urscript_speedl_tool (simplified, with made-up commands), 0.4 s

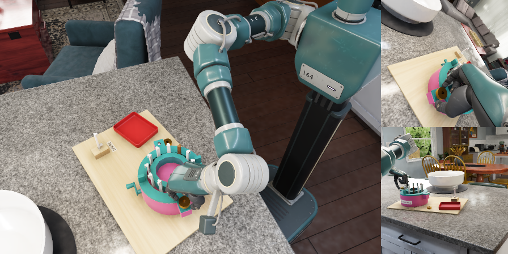R -17 613 308, -2 100 6, -90 -5 44, 19, tips 15 23 125, 15 71 125, 6 43 74, -10 40 66, -21 39 59. Base. Camera 721, 0 75 66, 100 1 0

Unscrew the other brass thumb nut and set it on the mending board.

speedl(in_tool([0.001, 0.000, 0.000, 0.00, 0.01, -0.14]), a=5)
rq_move(229)
set_thumb([0.000, 0.018, -0.003])
set_index([0.001, -0.015, -0.003])
set_middle([0.000, 0.000, 0.000])
set_ring([0.000, 0.000, 0.000])
set_little([0.000, 0.000, 0.000])
set_base([0.000, 0.000, 0.000])
